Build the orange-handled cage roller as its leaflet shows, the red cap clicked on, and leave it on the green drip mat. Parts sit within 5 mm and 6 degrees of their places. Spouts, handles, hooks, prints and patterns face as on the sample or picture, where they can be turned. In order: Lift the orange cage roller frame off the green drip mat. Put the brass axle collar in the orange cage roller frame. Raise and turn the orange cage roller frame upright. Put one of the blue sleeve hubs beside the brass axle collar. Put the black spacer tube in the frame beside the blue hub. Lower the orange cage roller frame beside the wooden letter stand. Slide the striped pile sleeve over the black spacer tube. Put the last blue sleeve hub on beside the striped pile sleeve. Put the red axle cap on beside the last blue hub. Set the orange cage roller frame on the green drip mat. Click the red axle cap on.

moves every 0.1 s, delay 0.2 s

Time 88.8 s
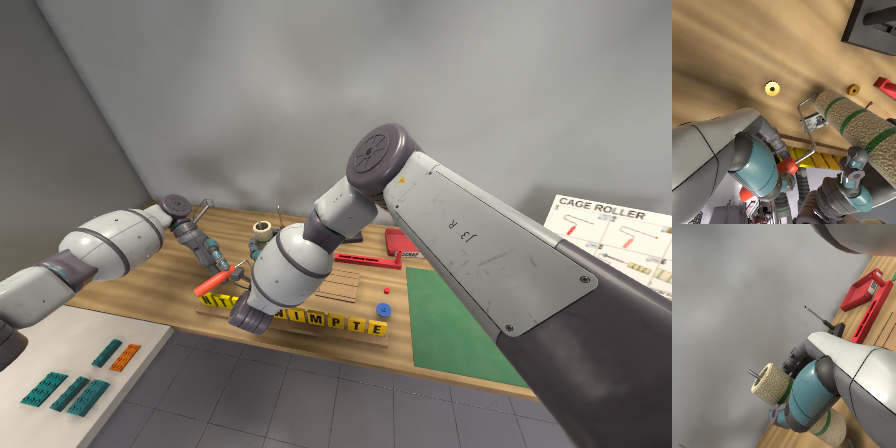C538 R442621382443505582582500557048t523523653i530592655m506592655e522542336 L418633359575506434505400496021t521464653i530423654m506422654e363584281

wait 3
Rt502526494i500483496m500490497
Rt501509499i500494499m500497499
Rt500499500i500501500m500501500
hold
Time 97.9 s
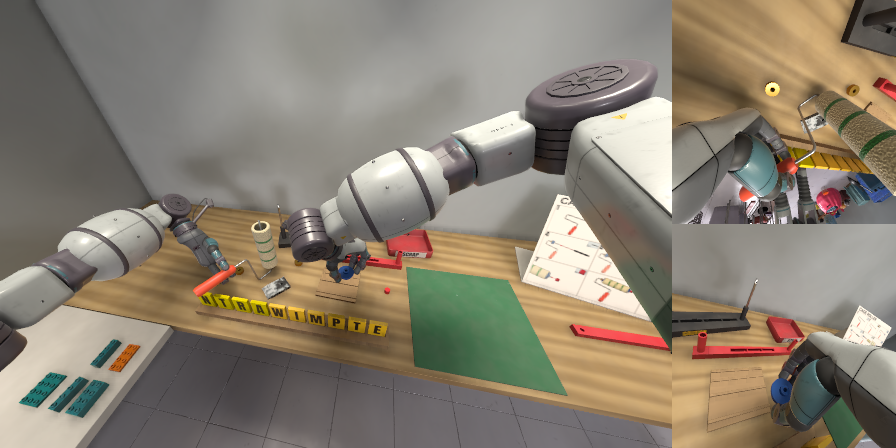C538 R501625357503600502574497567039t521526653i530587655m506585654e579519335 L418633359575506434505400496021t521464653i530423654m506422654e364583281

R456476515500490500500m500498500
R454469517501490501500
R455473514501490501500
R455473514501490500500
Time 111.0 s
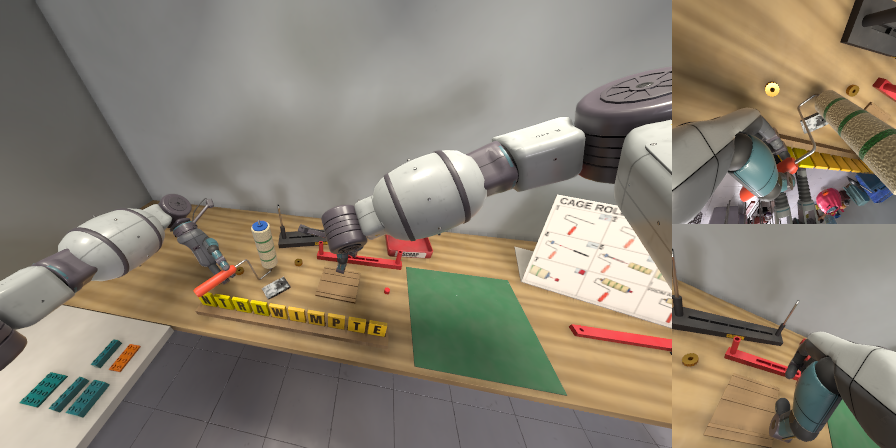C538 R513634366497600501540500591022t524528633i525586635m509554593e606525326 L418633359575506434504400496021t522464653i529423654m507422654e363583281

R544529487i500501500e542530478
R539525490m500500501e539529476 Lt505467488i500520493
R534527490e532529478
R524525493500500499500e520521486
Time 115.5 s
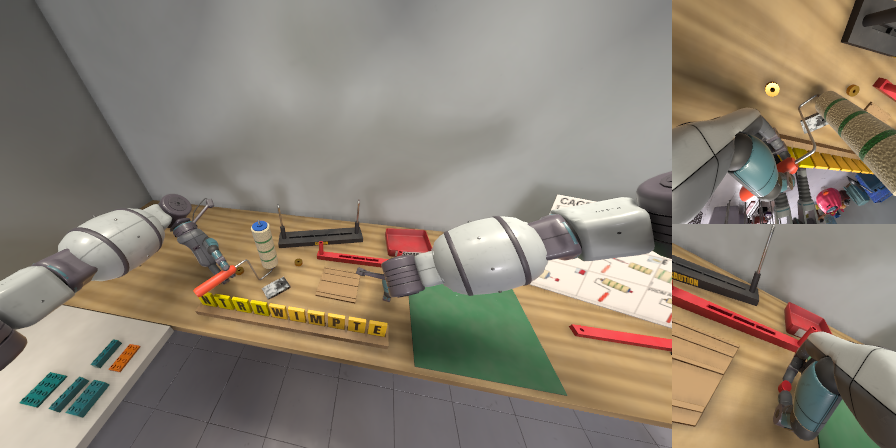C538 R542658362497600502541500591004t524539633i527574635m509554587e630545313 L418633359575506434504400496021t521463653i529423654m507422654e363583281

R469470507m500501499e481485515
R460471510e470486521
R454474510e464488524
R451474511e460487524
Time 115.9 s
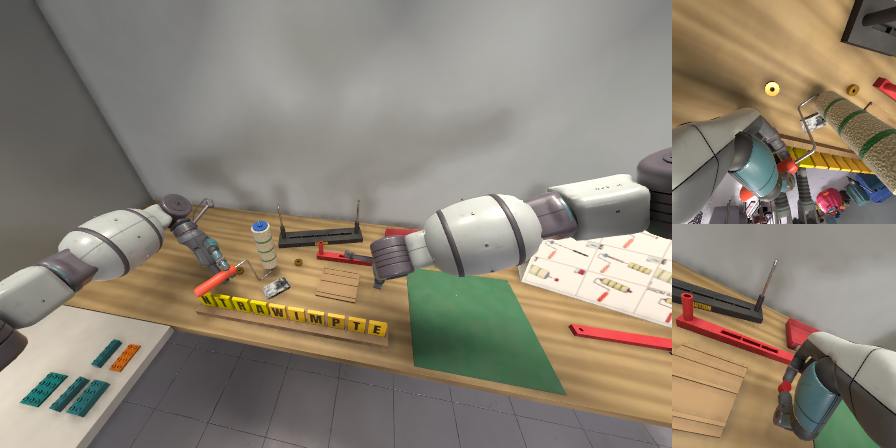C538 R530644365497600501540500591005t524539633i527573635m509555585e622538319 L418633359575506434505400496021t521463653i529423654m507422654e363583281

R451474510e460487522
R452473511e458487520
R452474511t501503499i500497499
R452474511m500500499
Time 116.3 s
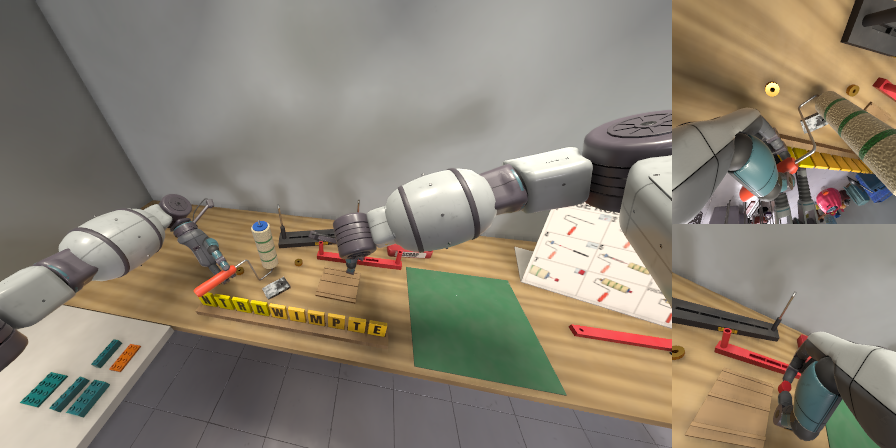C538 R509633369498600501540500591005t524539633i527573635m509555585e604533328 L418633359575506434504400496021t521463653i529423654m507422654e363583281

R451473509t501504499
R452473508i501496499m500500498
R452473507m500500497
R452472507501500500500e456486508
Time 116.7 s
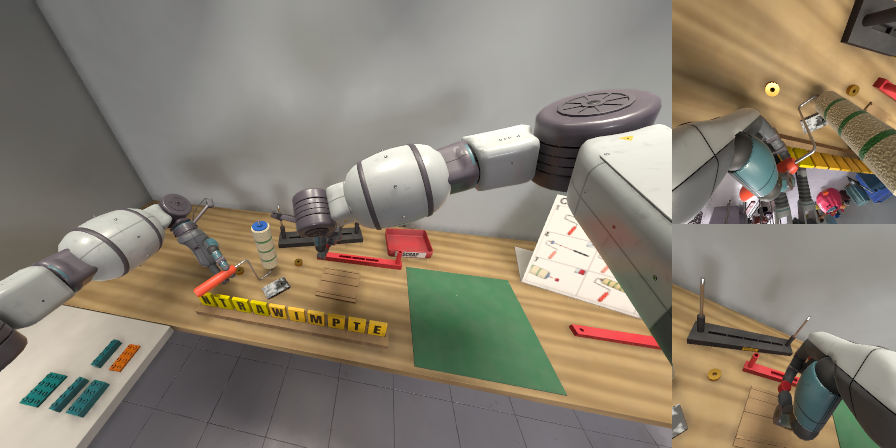C538 R488621373498600501540500591004t524539633i527573636m509555584e586528334 L418633359575506434504400496021t521463653i529423654m507422654e363583281

R452472507
R451472506
R452473506
R453472506
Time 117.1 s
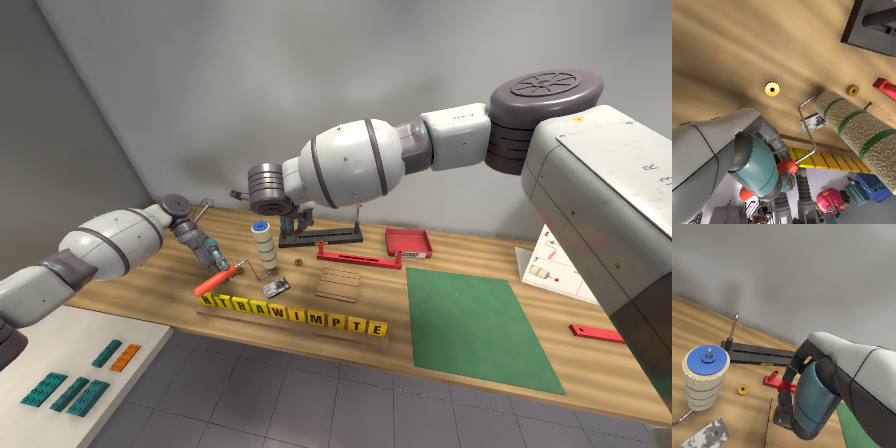C538 R466609376498600502541499591004t524539633i527573636m509555581e567523337 L418633359575506434504400496021t521463653i529423654m507422654e364584281

R457476505
R463483504
R475494503
R486502501501499500500i500497498
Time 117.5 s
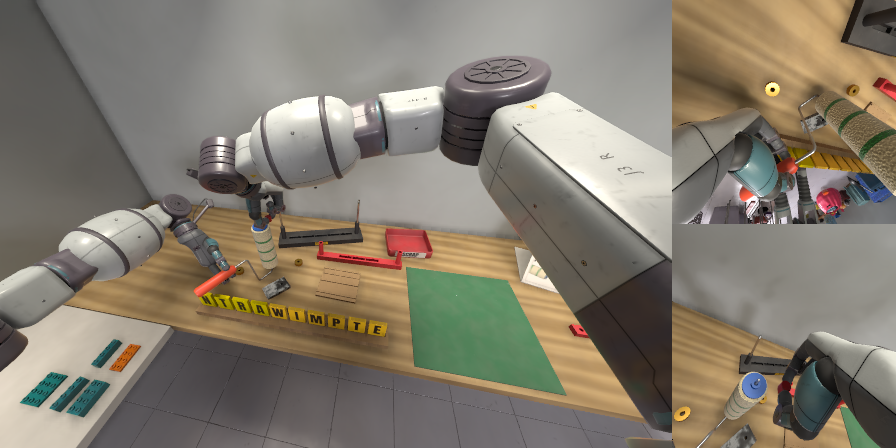C538 R448599378498600501541499591004t524539633i527573636m509555581e550520338 L418633359575506434504400496021t521463653i529423654m507422654e364584281

R495507500
R499506500t501502500i500498499m500500502
R501504500
Rm500500503
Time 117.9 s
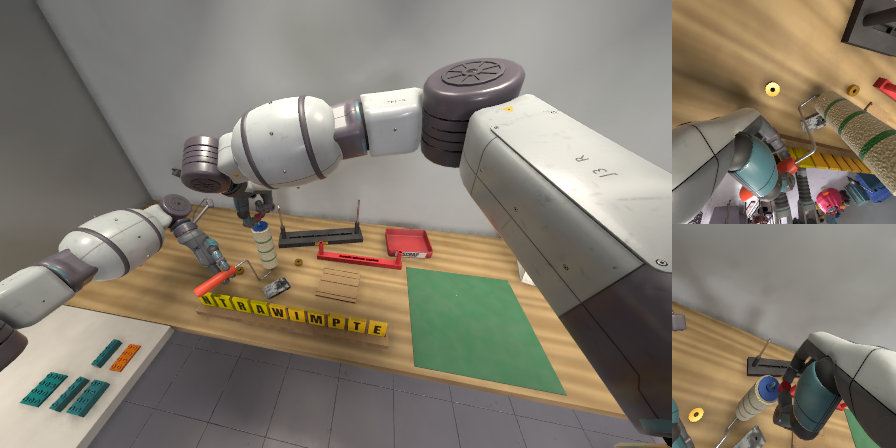C538 R444601379499600502540499592004t524539633i527573635m509555582e546521338 L418633359575506434504400496021t521463653i529423654m507422654e363583281

Rt500503499
hold
hold
R498499503501500500500
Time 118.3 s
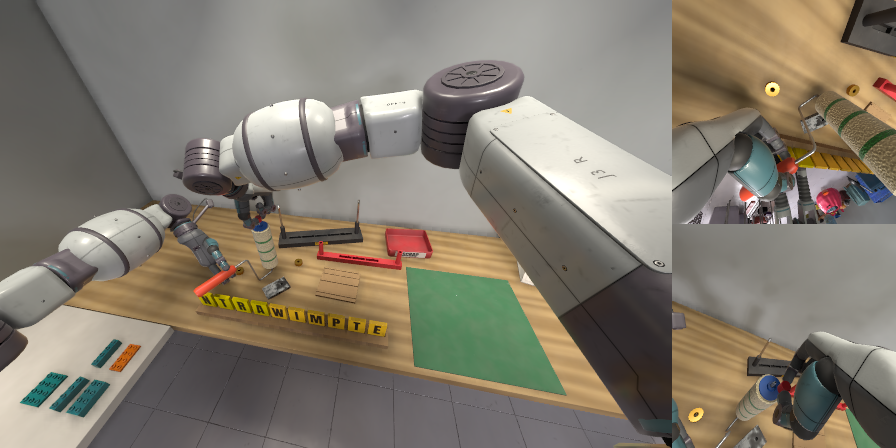C538 R444601379498600502540499592004t524539634i527573636m509555585e546521338 L418633359575506434505400496021t521463653i529423654m507422654e364583281

R497500506503500499500
R496501507504500499500
R496501507505500499500
R498503505
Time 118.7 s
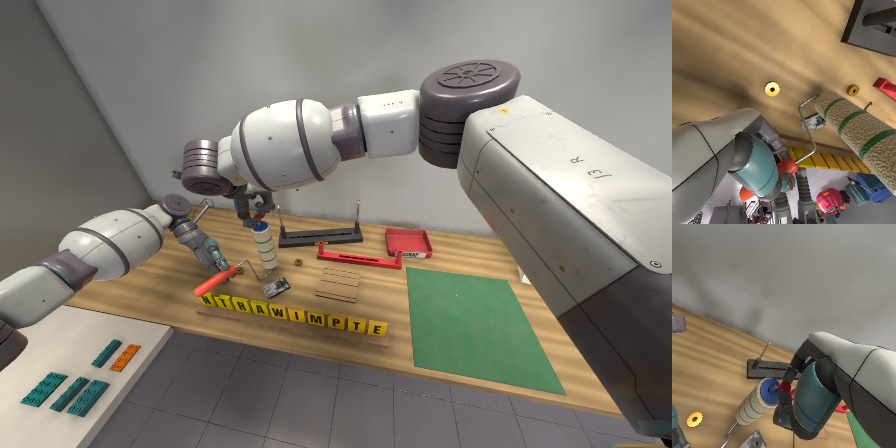C538 R443602381499600506540495592004t524539634i527573636m509555585e544521337 L418633359575506434505400496021t521463653i529423654m507422654e363584281

R500506502
R500508501
R500508500
R500506500
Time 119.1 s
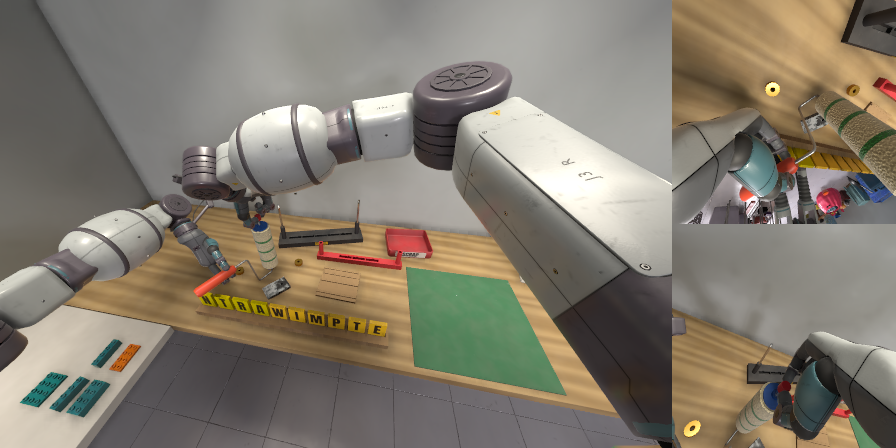C538 R442604383500600508540492591004t524539634i527573636m509555585e542522338 L418633359575506434505400496021t521463653i529423654m507422654e363584281

R500504500
hold
hold
hold
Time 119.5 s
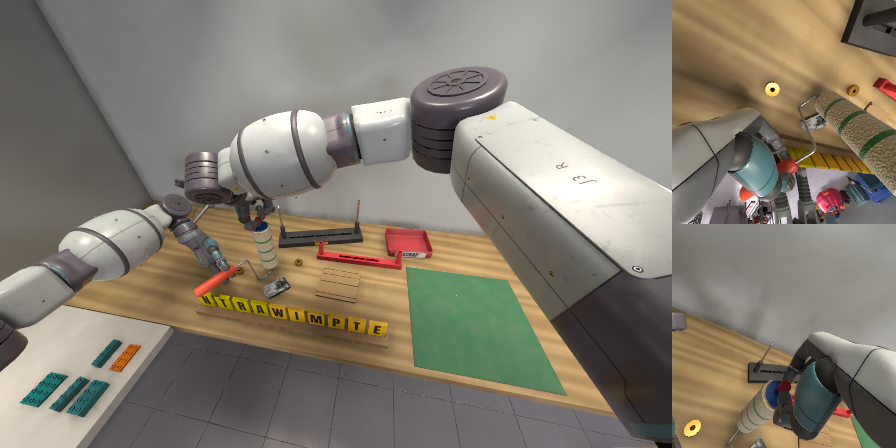C538 R442606383500600509540492591004t524539634i527573636m509555585e542523338 L418633359575506434504400496021t521463653i529423654m507422654e364583281

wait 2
Rt500501499i500499499
Rt500501500i500499500
Rt500499500i500501500
Rt500499500
Rt500498500i500501500
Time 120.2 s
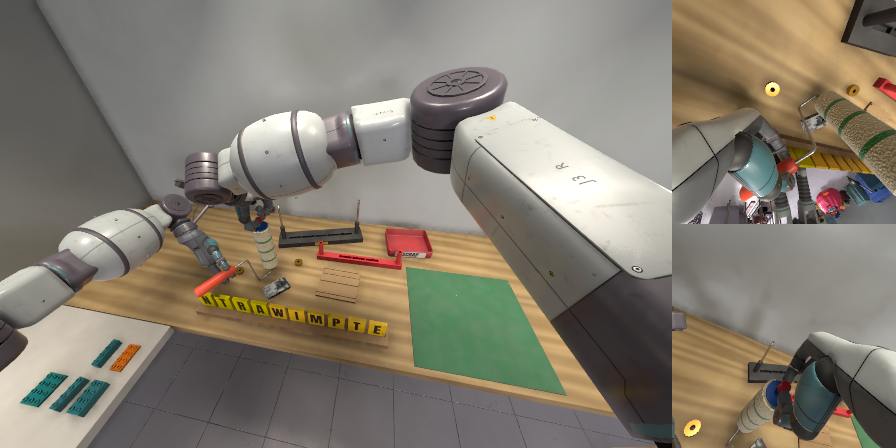C538 R442606383500600509540492591005t524538634i527574636m509555585e542523338 L418633359575506434505400496021t521463653i529423654m507422654e363584281

Ri500502500
Rt500496500i499504500
Rt500497500i499505500m500500502
Rt500499500m500500505
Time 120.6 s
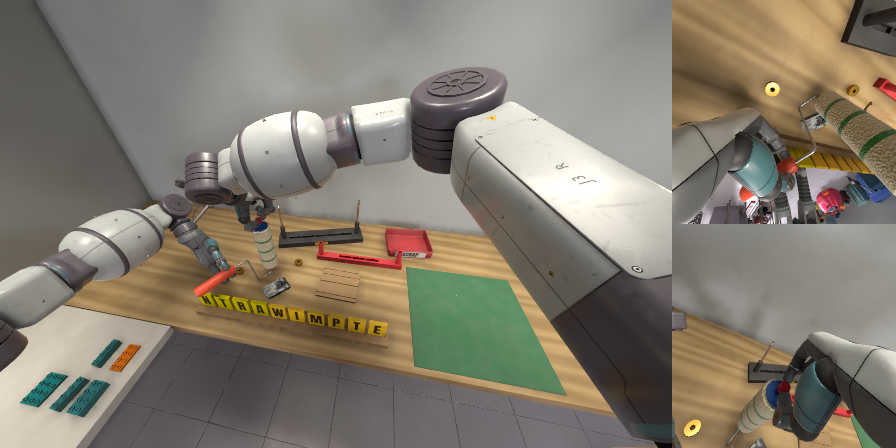C538 R442606383500600509540492591009t524536634i526576636m509555585e542523338 L418633359575506434505400496021t521463653i529423654m507422654e363583281

Rt500502500m500500506
Ri500501499m500500505
Ri500500499m500500503
R500497500m500500502
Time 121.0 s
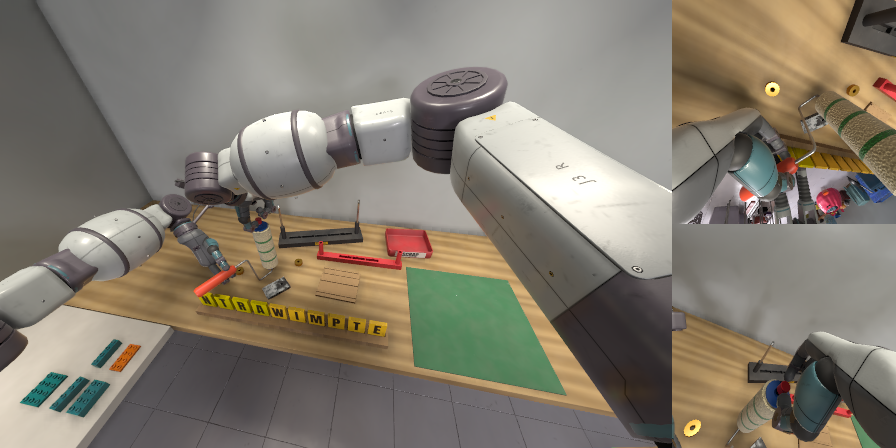C538 R442606383500600509540492591011t524536634i526580636m509554591e542523338 L418633359575506434504400496021t521463653i529423654m507422654e363584281

R500491500 Lt506468488
R501487501
R501486501
R501490501
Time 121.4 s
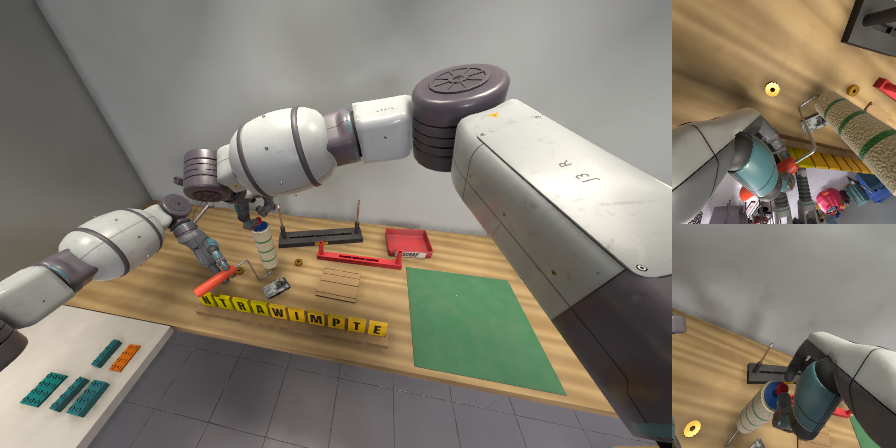C538 R442603383500600509540492591010t524536634i526580635m509554593e543522337 L418633359575506434504400496021t522463653i529423654m507422654e364584281

hold
R500500500
hold
hold
hold
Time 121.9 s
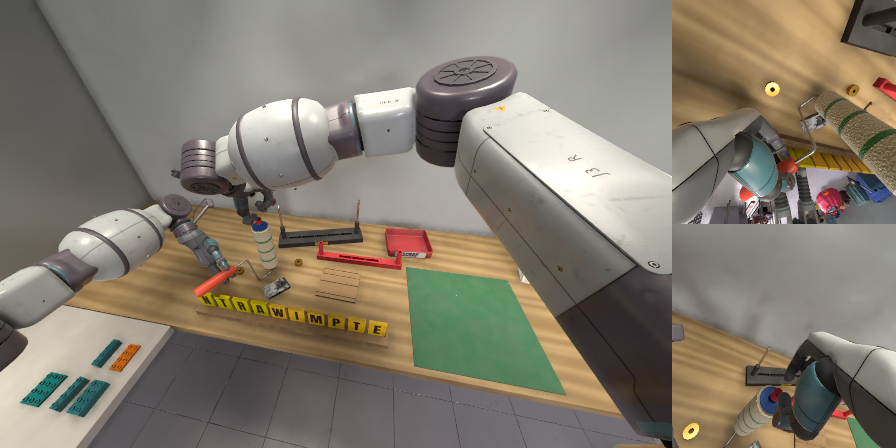C538 R442600383500600509540492591010t524536634i526580635m509554593e543520337 L418633359575506434504400496021t522463653i529423654m507422654e363584281

Rt500503500i500497500
Rt500504499i501495500
hold
Rt500503500i501495500
Ri500495500
Rt500502500i500495500
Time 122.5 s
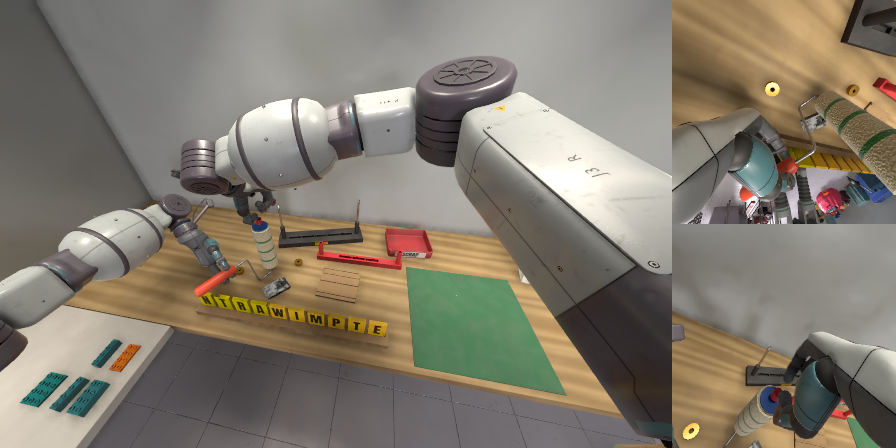C538 R442600383500600509540492591004t524540633i527575635m509554593e543520337 L418633359575506434504400496021t522463653i529423654m507422654e363584281

Rt500503500i500495500
Rt500504500i501495500
Rt500504500i501495500
Rt500504500
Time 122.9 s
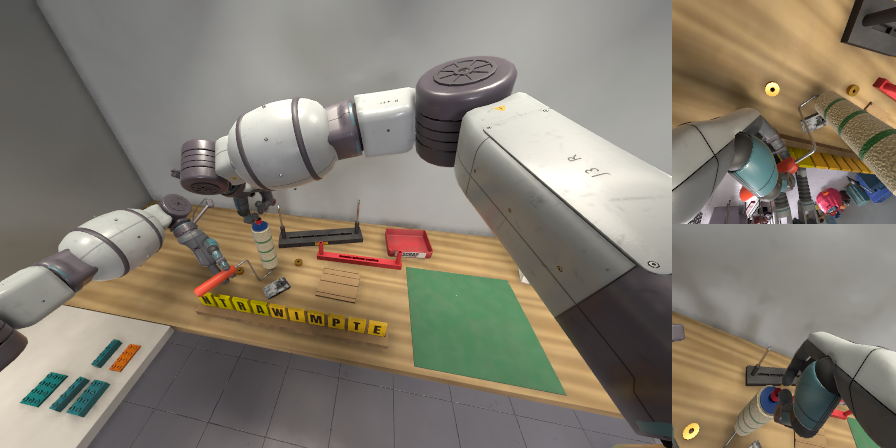C538 R442600383500600509540492591000t524543633i527569635m509554593e543520337 L418633359575506434504400496021t522463653i529423654m507422654e363584281

Rt500504500i500498500
Rt500504500
R500501500t500505500
R500504501t501504498i501495498m500500499
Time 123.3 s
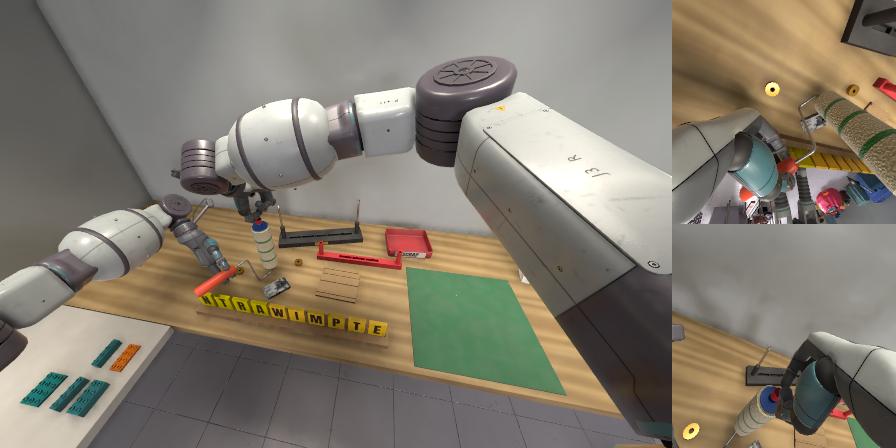C538 R442600383500600509540492591000t524547634i528565636m509554593e543520337 L418633359575506434504400496021t522463653i529423654m507422654e363584281

R500507501t500502498i500497498m500499496
R500509500
R500510500i500498499m500500496
R500511500t501505498i501496498m500500497
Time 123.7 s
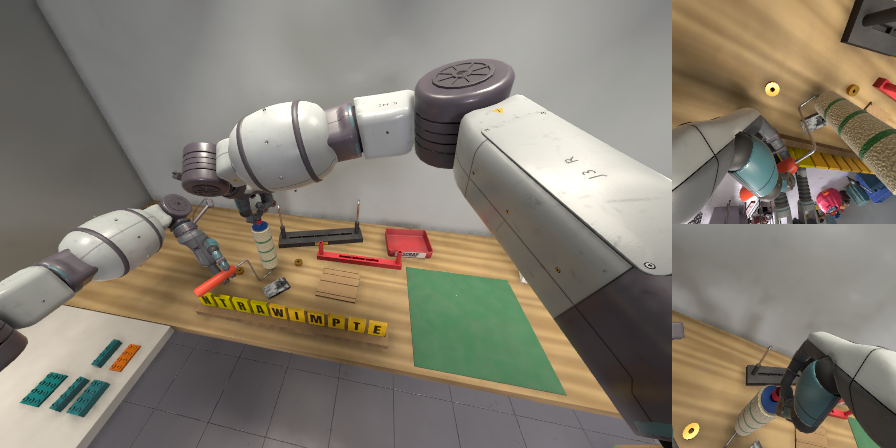C538 R442602383500600508540492591000t524549633i528565635m509554590e543522337 L418633359575506434504400496021t522463653i529423654m507422655e363584281

R500513500t502511495i502489495m500501497
R500515500t503517491i503484491m500500496
R500515501t503518491m500500496 Lm500512494
R500515501m500500496
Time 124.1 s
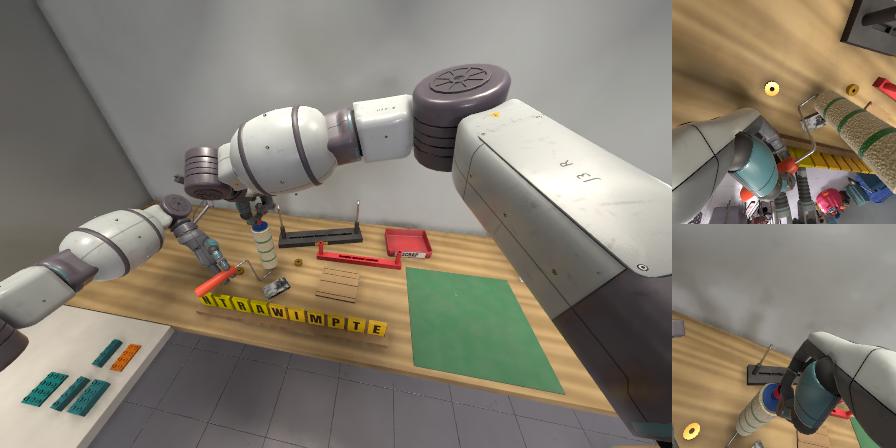C538 R442603384499600509540492591000t524549632i529564633m509554586e542523338 L418633359575506434505400495021t522463653i529423655m507422655e363584282

R500513501m500500497
R500510501m500501497
R500503501
R501492501m500501498
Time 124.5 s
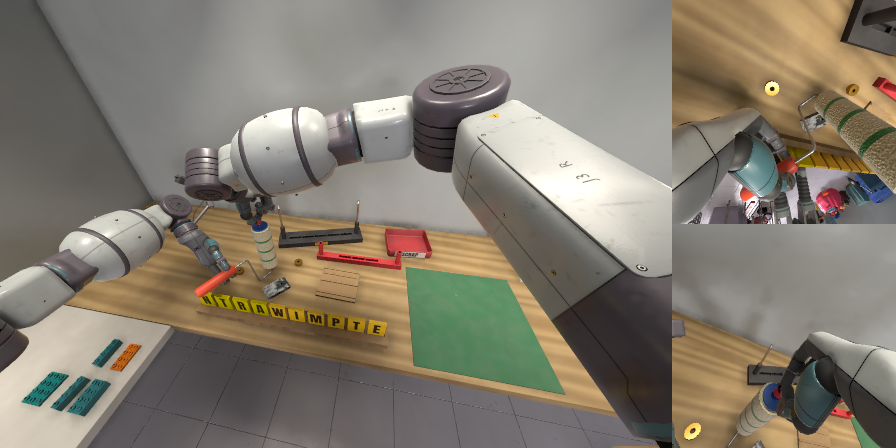C538 R442603384499600509540492591000t524550631i529563633m509554581e543523338 L418633359575506434504400495021t522463653i529423655m507422654e363584282

R501483501
R500475500i503484490
R500480498t504516491i503485491
hold
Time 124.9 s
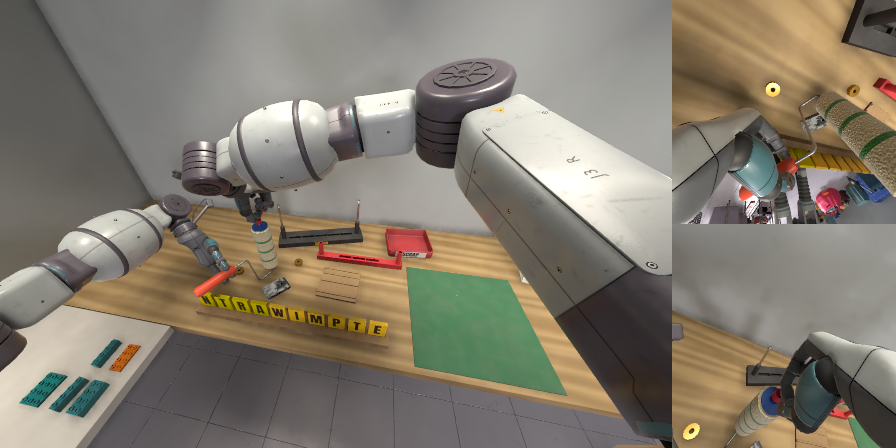C538 R442598383500600509540492591000t523550632i529563634m509556579e544519337 L418633359575506434504400496021t522463653i529423655m507422654e364583281

R500499500t504516491i503486491
Rt504515492i503487492m500500501
hold
Rt503512494i502490494m500501498
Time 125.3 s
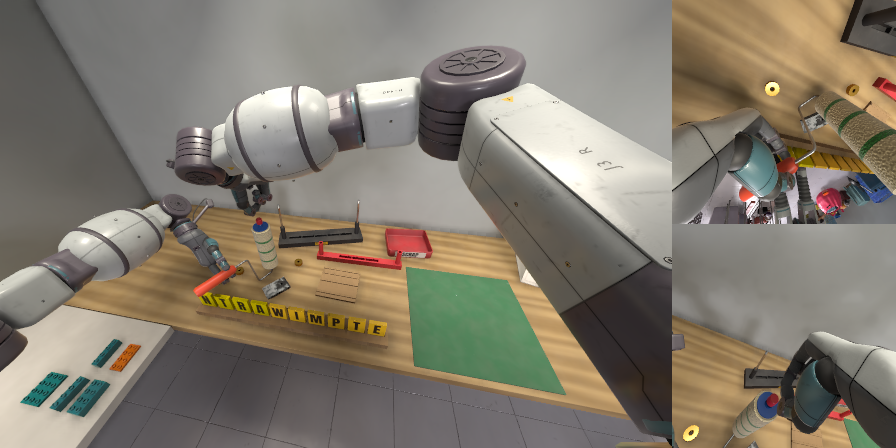C538 R442595383500600509540492591000t523550633i528563634m509556579e544518337 L418633359575506434504400496021t522463653i529423655m507422654e363583281

Rt502507495i502494496m500501497
Rt501503497i501498498m500501497
R500500500t501500499i500501500m500501497
R500501500t500499500i499502501m500500501
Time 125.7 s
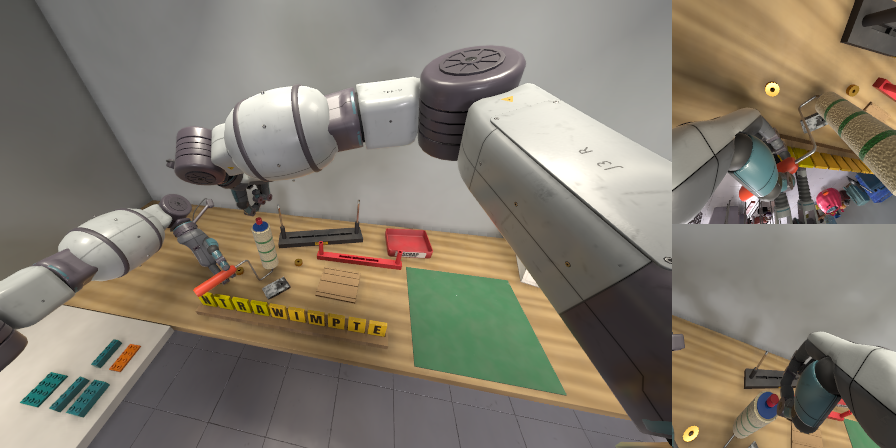C538 R442595383500600509540492591000t524550632i530563634m509557577e544518337 L418633359575506434504400495021t522463653i529423655m507422654e363583281

R500505500t500499500m500498505
R500510500m500498507
R501515500t501503498i501497498m500499506
R501518500t502510494i502491494
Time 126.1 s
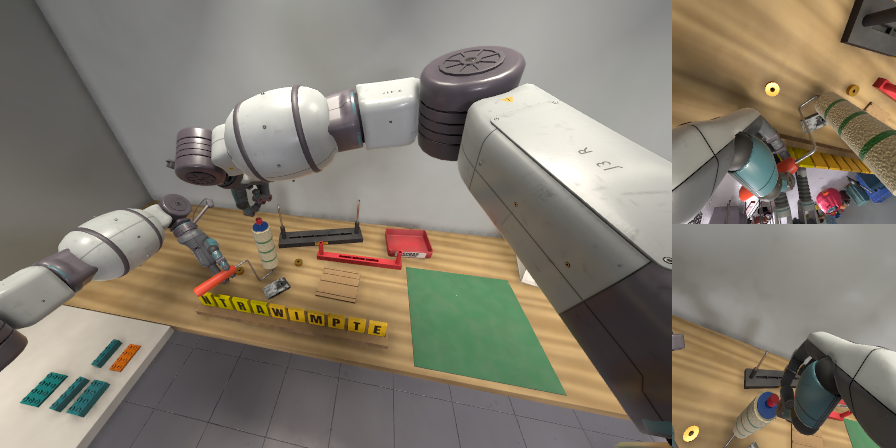C538 R442596383500600509540492591000t523548632i529566635m509555579e543519337 L418633359575506434504400496021t522463653i529423655m507422654e363584281

R500517500t503517490i503485490m500500501
R500514500t502512493i501489493m500500496
R500510500t502507497i500494497m500500496
R500511500
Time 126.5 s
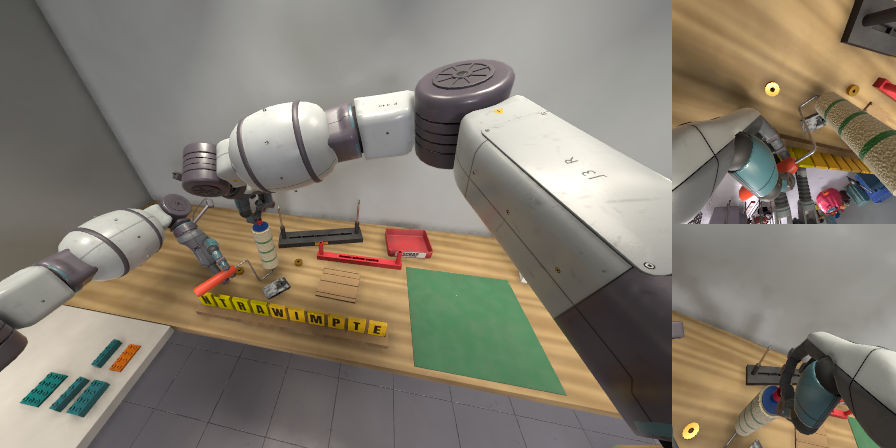C538 R442603383500600508540492591000t523551630i529563633m509555583e543522337 L418633359575506434504400496021t522463653i529423655m507422654e363583281

R500514500t504514493i503487492m500501497
R500517500t504515493i501486492m500501498
hold
R500517501
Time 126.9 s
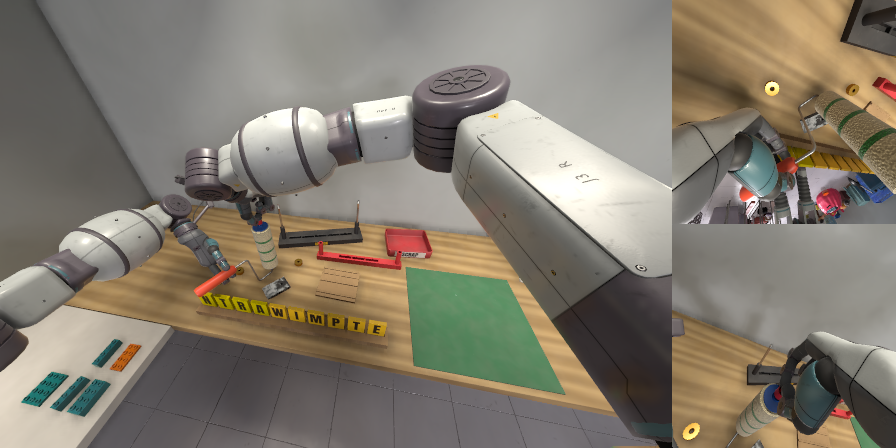C538 R442604384499600509540492591000t522551629i530564632m509556578e542523339 L418633359575506434505400495021t522463653i529423655m507422654e363584282

Rt505515494m500500501
Ri503485493
Rt505516494
Ri503484493
hold
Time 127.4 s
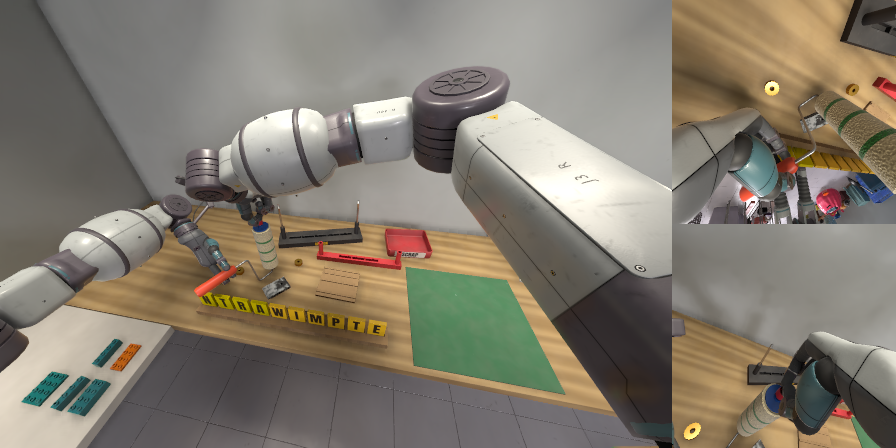C538 R442604384499600509540492591000t521551630i529563633m509556579e543523339 L418633359575506434505400495021t522463653i529423655m507422654e363584282

Ri503484492
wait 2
R500514501 Lt504469489i500521492m500512496
R500509500
R500502500
R500495501
R501492501t506516492
R501490500t505513493i502488492
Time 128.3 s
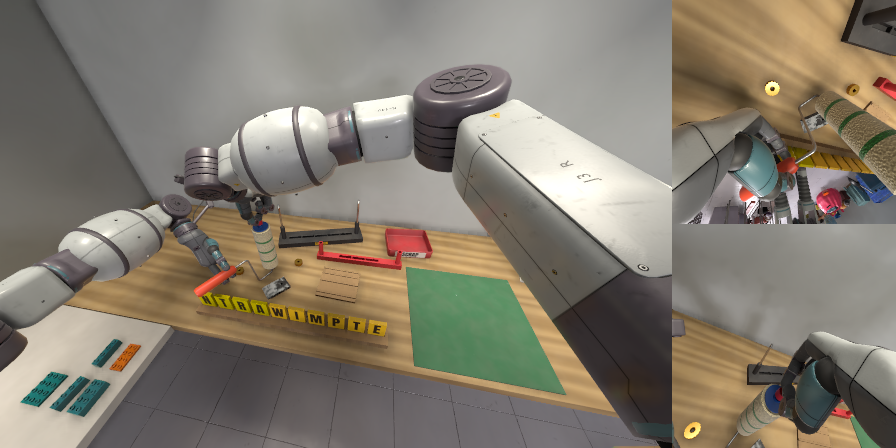C538 R442603383499600509540492591000t521551631i528563634m509556579e543522338 L418633359575506434505400496021t522463653i530423654m506422654e363583281

Rt505512494i502489493m500500501
R500498499i502488493m500499502
Rt505513493i502488492
hold
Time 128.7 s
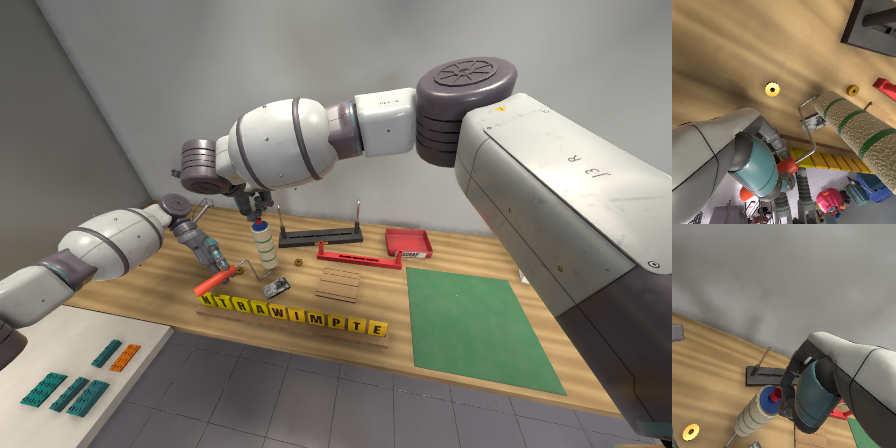C538 R442600383500600509540492591000t522551632i529563634m509556579e543521337 L418633359575506434505400496021t522463653i530423654m506422655e363583282

hold
Rt504510495i502491494m500501497
Rt504506497i502494496
Rt503502498i501498498m500501497
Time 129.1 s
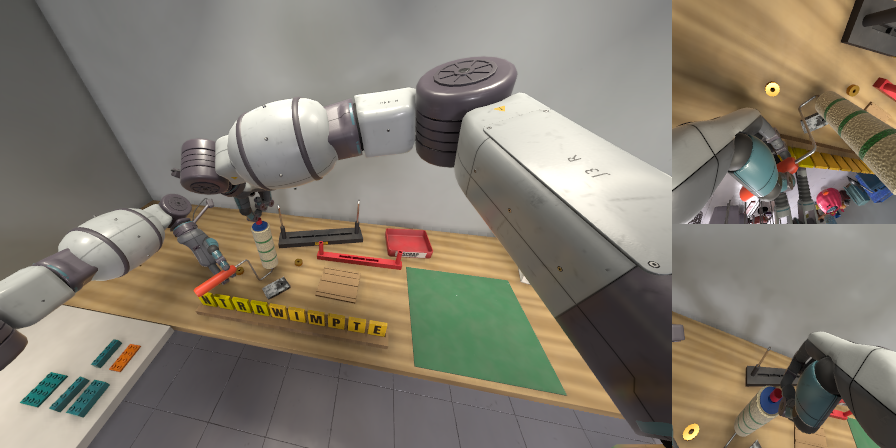C538 R442600383500600509540492591000t521551632i528563634m509555580e543521337 L418633359575506434505400496021t522463653i530423654m506422655e363583281

Rt502499500i500501500m500501497
Rt501498500i499502500m500501500
R500501500m500499504
R500502500i500501500m500498506
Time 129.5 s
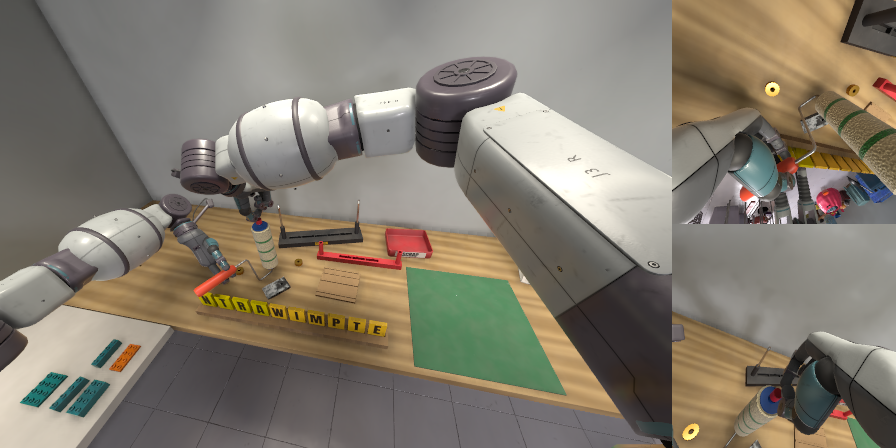C538 R442600383500600509540492591000t522549632i529565635m509557576e543521337 L418633359575506434505400496021t522463653i530423654m506422655e363583281

Rt502503499i501497499m500498506
Rt502510495i502491495
Rt503516491i503485490m500500501
Rt502512493i501489492m500500496
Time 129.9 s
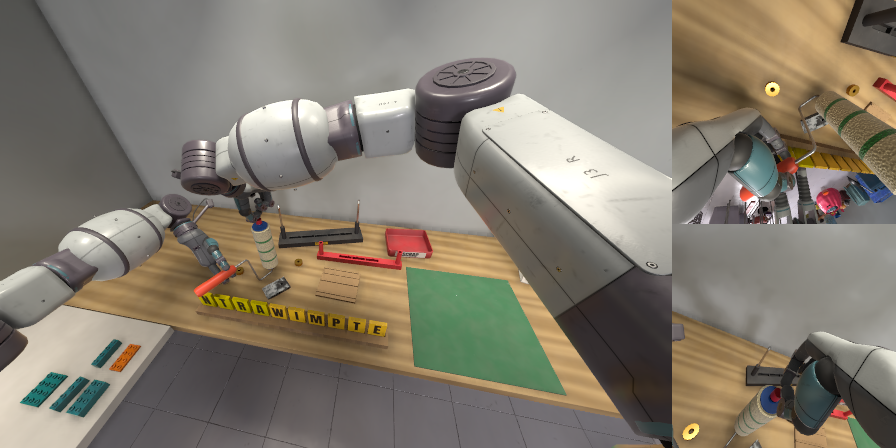C538 R442600383500600509540492591000t523550631i530564634m509554583e543521337 L418633359575506434505400496021t522463653i530423654m506422655e363583281

Rt502508495i501492494m500500497
Rt502497499i501504499m500500503
Rt500485502i498517502m500499509
Rt500480504i495522504m500498510
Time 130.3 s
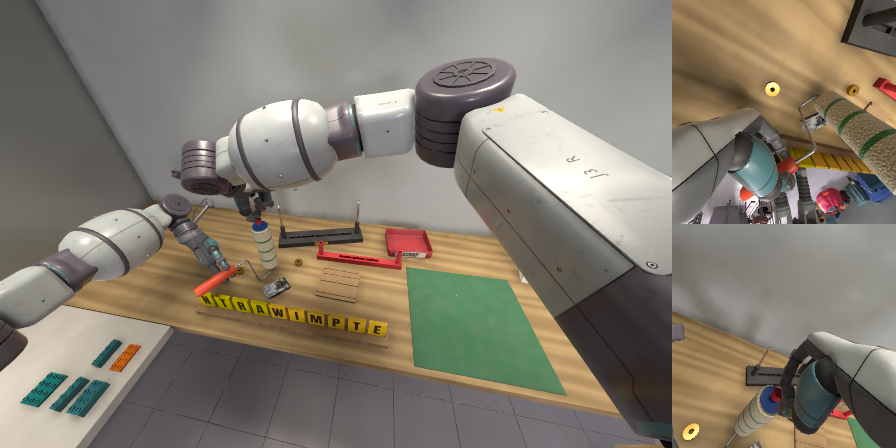C538 R442600383500600509540492591000t523551630i533563632m509554582e543521337 L418633359575506434505400496021t522463653i530423654m506422655e363583281

Rt500485502i497516502m500500508
Ri498506500
R500501500t500499500i498500500
R500504499t500501500
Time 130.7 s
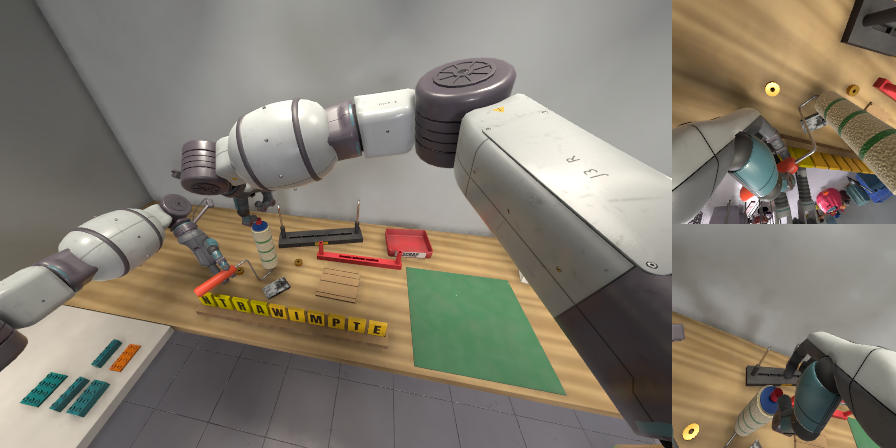C538 R442600383500600509540492591016t523532633i528584635m509554593e543521337 L418633359575506434505400496021t522463653i530423654m506422655e363583281

R500508499i499498500
R499512499t501502500
R499512500
R500510500
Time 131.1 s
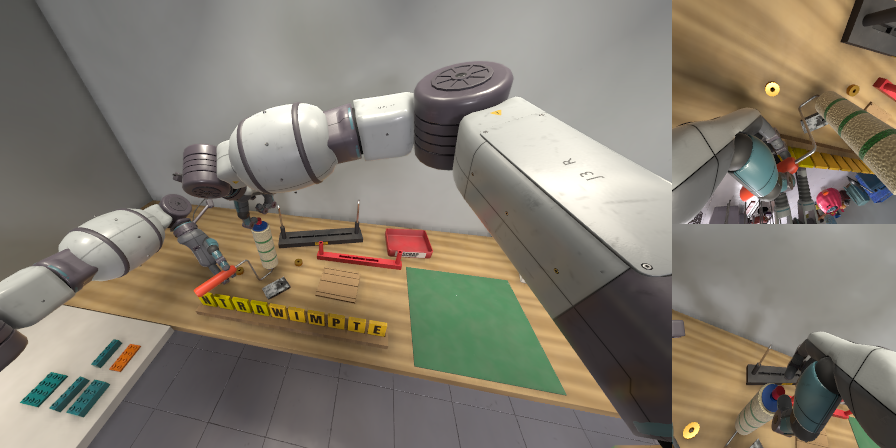C538 R442604383500600509540492591015t523533633i526583636m509554593e543523338 L418633359575506434505400496021t522463653i530423654m506422655e363584281

R500506500
Ri500499500
hold
hold
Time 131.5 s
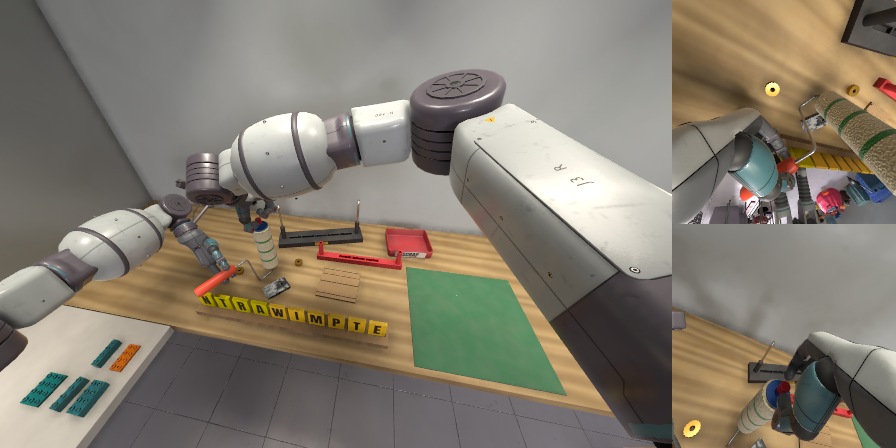C538 R442606383500600509540492591013t524535633i526582635m509554593e542524338 L418633359575506434505400496021t522463653i530423654m506422655e363583281

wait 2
Rt500503500i500496500
Rt500504500i500495500
Ri500495500
Rt500503500i501495500
Rt500497500i501495500
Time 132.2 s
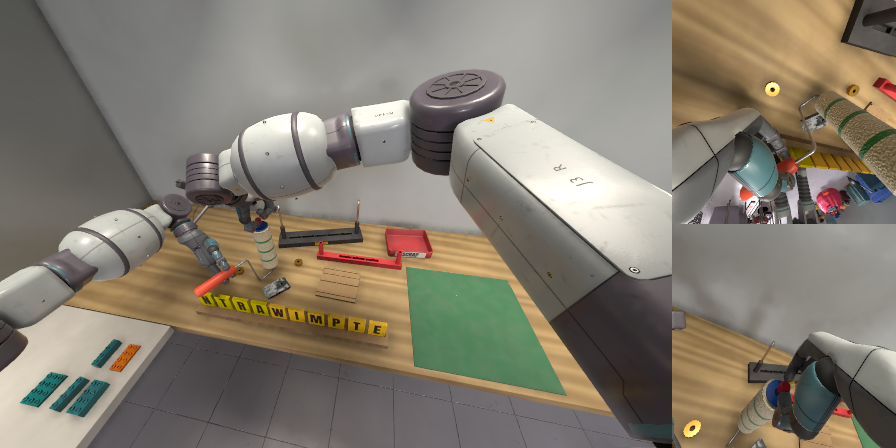C538 R442606383500600509540492591007t524537633i526577636m509554593e542524338 L418633359575506434505400496021t522463653i530423654m506422655e364584281

Ri501495500
Ri500495500
Rt500501500i500499499m500500499
Rt500503500m500500497
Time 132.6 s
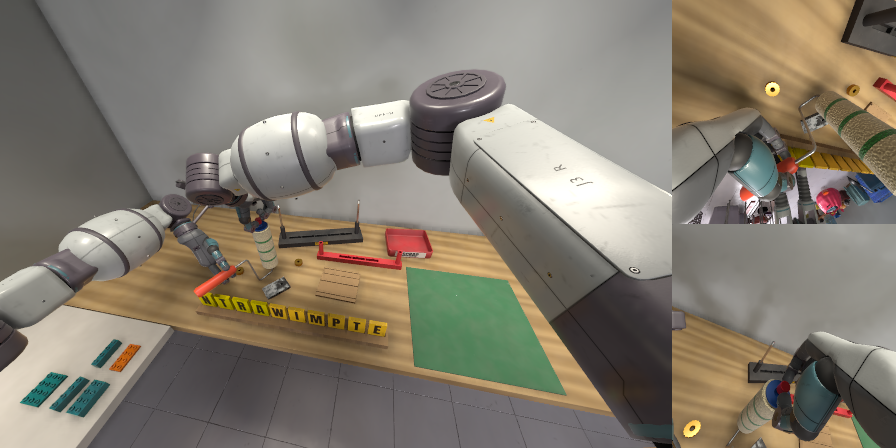C538 R442606383500600509540492591007t524535633i527571636m509554593e542524338 L418633359575506434505400496021t522463653i530423654m506422655e364584281

R500500499t500504500i500499499m500499496
Rt500503499m500500496
Ri500497499m500500496
R500499500
R500498500m500501498
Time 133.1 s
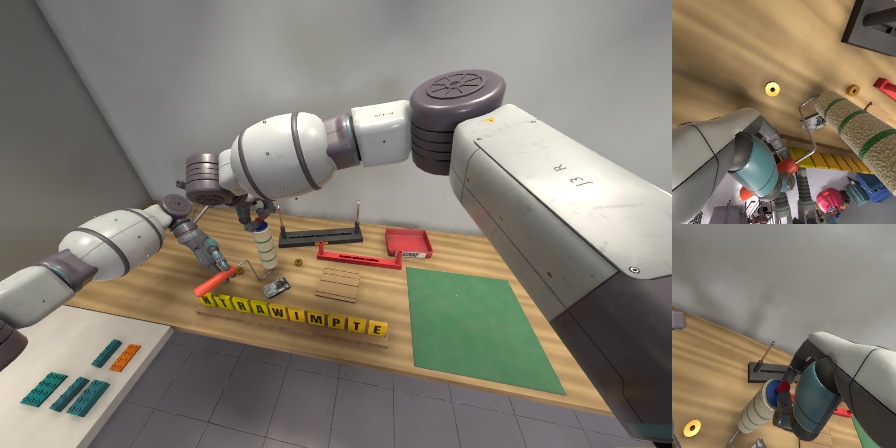C538 R442606383500600509540492591004t524538633i527572635m509554589e542524338 L418633359575506434505400496021t522463653i530423654m506422655e363584281

R501497499
R501496499
hold
hold
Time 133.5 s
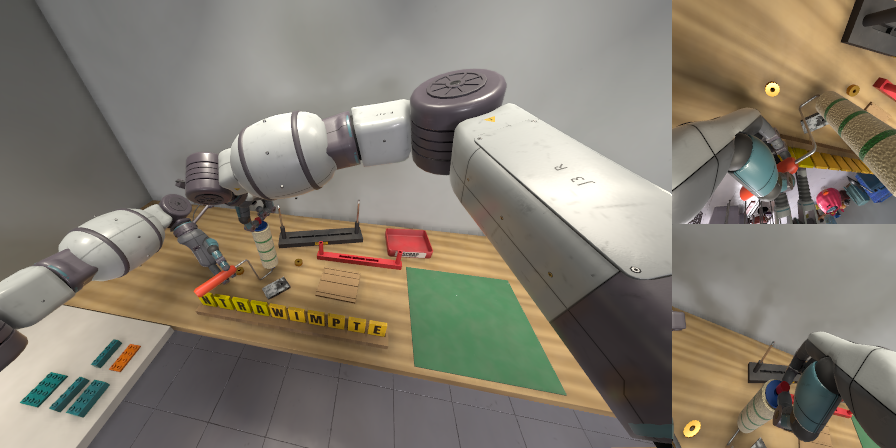C538 R442606383500600509540492591005t524537633i527571635m509555586e543524338 L418633359575506434504400496021t522463653i530423654m506422655e364583281

hold
hold
R500499500
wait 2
Rt500501500i500499500
Rt500499500i500500501
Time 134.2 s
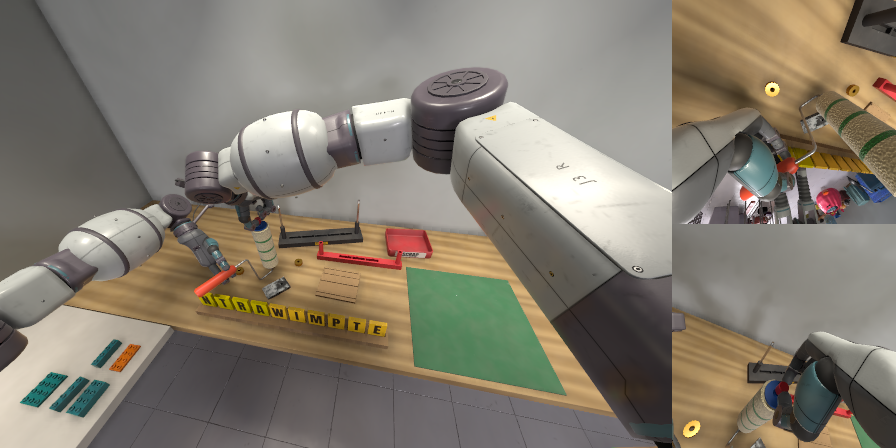C538 R442605383500600509540492591005t524537633i527571635m509555586e543523338 L418633359575506434504400496021t522463653i530423654m506422655e363583281

Ri500501500
hold
Rt500499500i500501499
Rt500498500i500502499
Rt500495500i499505500 Lt506469489m500513494
Rt500493501i498511500m500500503
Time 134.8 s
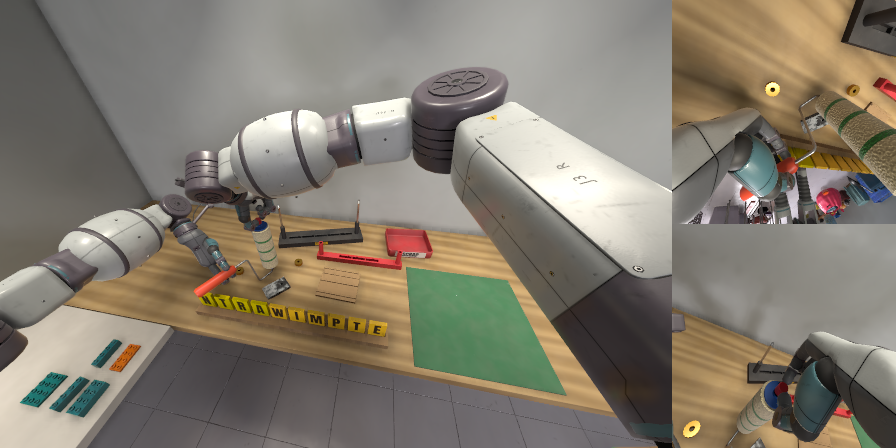C538 R442605383500600509540492591008t524536633i527573636m509555586e543523338 L418633359575506434505400496021t522463653i530423654m506422655e364584281

Rt500495500i499510500m500500505
Rt500499500m500500505
Rt500502500m500500504
hold
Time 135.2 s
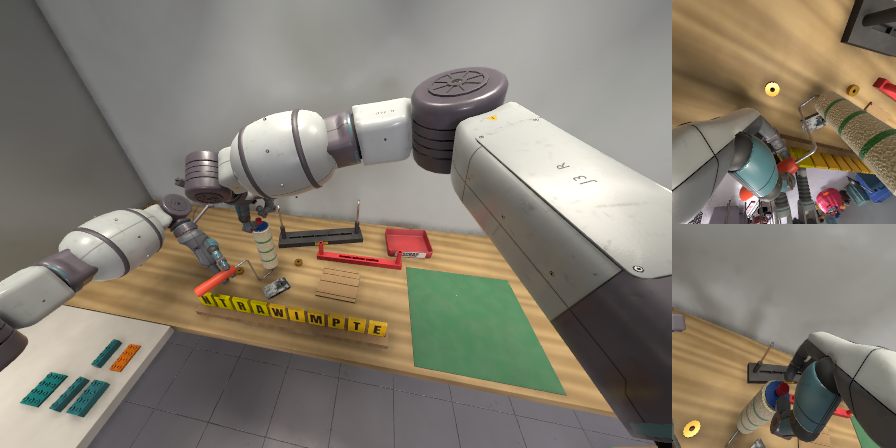C538 R442605383500600509540492591020t524529634i526583635m509555590e543523338 L418633359575506434504400496021t522463653i530423654m506422654e363584281

R500498500
R500494500e500494499
R501486500e502489498
R502478499
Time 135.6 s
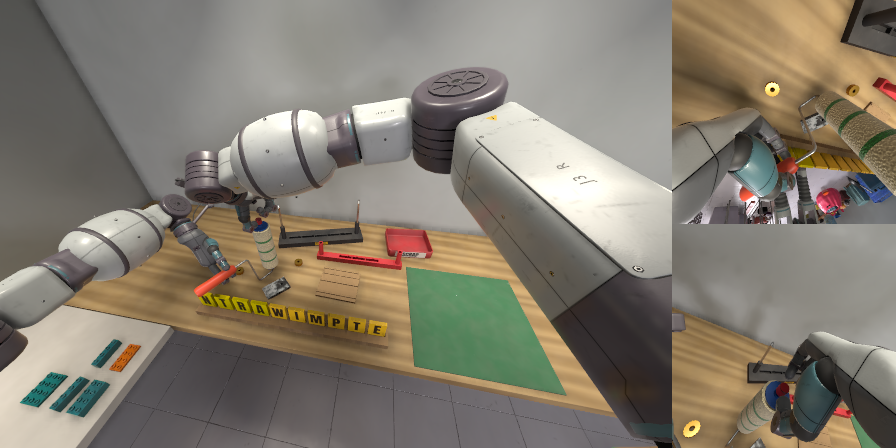C538 R442605383500600508540492591018t524531634i526584635m509555593e543522337 L418633359575506434504400496021t522463653i530423654m506422654e363584281

R508470499
R516469498 L500499499
R525467499 L500495499
R533467498 L501489499
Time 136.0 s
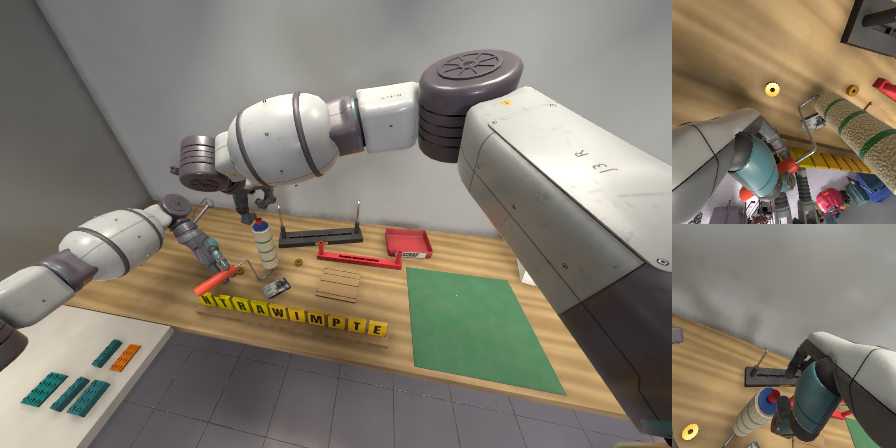C538 R445595383500600509540492591018t524531634i526585635m509555593e547516336 L418633359575506434504400496021t522464653i530423654m506422654e364584281

R537467497 L501484496
R539468496 L500478489
R538469496 L499476483t501469489i499522492m500510496
R535471497 L497476478
